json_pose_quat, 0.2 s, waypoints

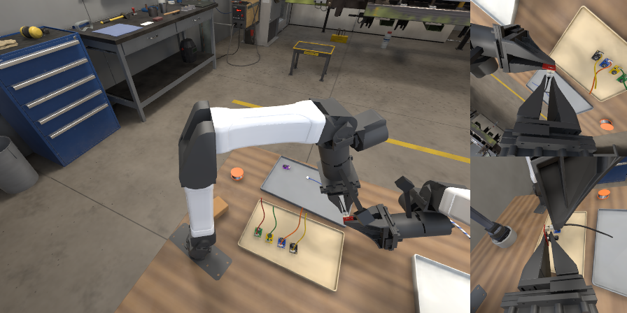R 286 -3 171, -51 79 -36, 85 52 -6, 7. L 294 19 193, 23 -30 -93, -49 78 -38, 11. Camera -95 50 649, 57 43 -70, 61 -80 0
{"right": {"position": [0.286, -0.003, 0.171], "rotation": [0.505, -0.416, -0.711, -0.257], "gripper": 0.007}, "left": {"position": [0.294, 0.019, 0.193], "rotation": [0.069, -0.276, 0.942, -0.179], "gripper": 0.011}}

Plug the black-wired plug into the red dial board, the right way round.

{"right": {"position": [0.285, -0.004, 0.170], "rotation": [0.504, -0.415, -0.714, -0.254], "gripper": 0.000}, "left": {"position": [0.295, 0.019, 0.192], "gripper": 0.001}}
